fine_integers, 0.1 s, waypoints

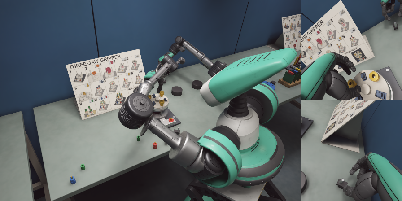R 667 -335 78, -16 13 -98, 64 77 0, 17, tips 15 24 125, 15 69 125, 6 44 74, -10 40 66, -22 39 59. L 516 -45 175, 0 -1 -100, -99 17 0, 35, tips 16 -21 124, 24 -72 125, 6 -72 125, -10 -40 66, -22 -39 59. Base. Camera -62 700 840, 49 -61 -62, -77 -64 2
66658,-33484,7790,-10022,-27690,-1064,1733,1515,2401,12457,1545,6900,12524,625,4369,7423,-982,4045,6584,-2161,3944,5936,51591,-4524,17450,20226,-23945,34,3539,1578,-2145,12382,2418,-7157,12529,591,-7212,12492,-969,-3994,6575,-2168,-3944,5929,0,0,0

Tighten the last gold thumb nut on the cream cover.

66684,-33403,7746,-9982,-27731,-999,1736,1517,2390,12383,1530,6931,12527,618,4364,7480,-941,4003,6592,-2053,3896,5938,51746,-3844,17498,23580,-20725,-70,3460,1577,-2232,12362,2416,-7162,12527,595,-7129,12490,-975,-4072,6482,-2151,-3947,5937,2,3,2
